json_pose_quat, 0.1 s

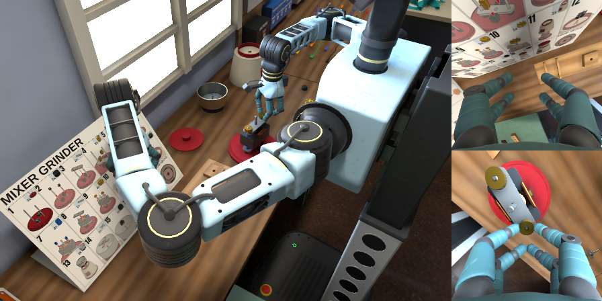R 324 -100 135, 1 0 -100, 84 -55 1, 19, tips 18 -18 131, 19 18 131, -19 7 128, -19 -8 128. L 426 358 200, -1 0 -100, -23 -97 0, 43, tips 19 30 131, 19 -30 131, -19 -29 131, -19 30 131. Base. Camera -68 674 815, 42 -57 -70, -81 -58 0
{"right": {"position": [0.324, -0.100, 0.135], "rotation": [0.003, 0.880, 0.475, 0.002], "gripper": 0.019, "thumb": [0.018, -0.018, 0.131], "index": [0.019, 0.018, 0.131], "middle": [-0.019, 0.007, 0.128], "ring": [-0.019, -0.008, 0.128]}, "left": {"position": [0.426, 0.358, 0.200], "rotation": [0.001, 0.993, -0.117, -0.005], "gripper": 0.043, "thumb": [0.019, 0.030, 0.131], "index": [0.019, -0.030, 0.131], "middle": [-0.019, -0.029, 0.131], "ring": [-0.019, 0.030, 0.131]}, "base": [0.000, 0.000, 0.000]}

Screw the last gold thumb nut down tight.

{"right": {"position": [0.317, -0.093, 0.136], "rotation": [-0.002, 0.976, 0.218, 0.004], "gripper": 0.004, "thumb": [0.018, -0.015, 0.130], "index": [0.019, 0.013, 0.130], "middle": [-0.019, 0.009, 0.128], "ring": [-0.019, -0.009, 0.128]}}
